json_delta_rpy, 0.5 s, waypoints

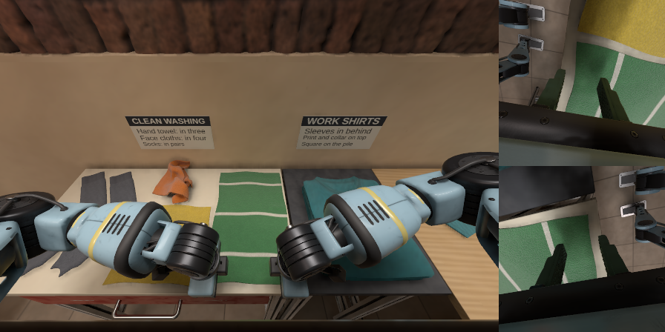R 293 -89 877, 11 0 -99, -99 0 -11, 47. L 295 91 878, 11 -1 -99, 99 -1 11, 47. Base. Head 0 44. Camera 138 0 1411, 72 0 -69, 0 -100 0

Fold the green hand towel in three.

{"right": {"position": {"x": 1.9, "y": 0.0, "z": -24.1}}, "left": {"position": {"x": 6.1, "y": 1.4, "z": -25.3}, "rotation": {"roll": 0.0, "pitch": 0.0, "yaw": -0.5}}}
